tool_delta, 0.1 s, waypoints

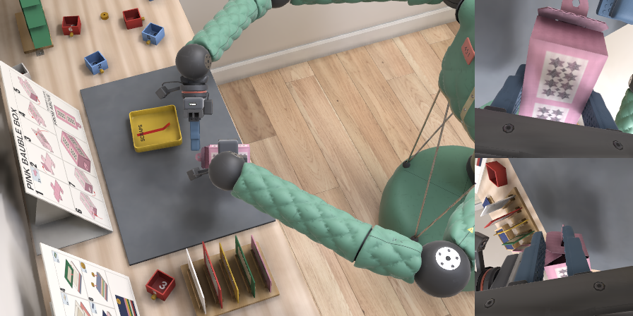R -126 1409 1062, 1 70 -72, 0 72 70, 22. L -42 1438 1046, -1 71 70, -1 -70 71, 56. Base. Camera 1534, -1 81 59, 100 1 0

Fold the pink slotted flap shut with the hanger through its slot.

R492510518500500540500 L499500500500500500492 B500500500
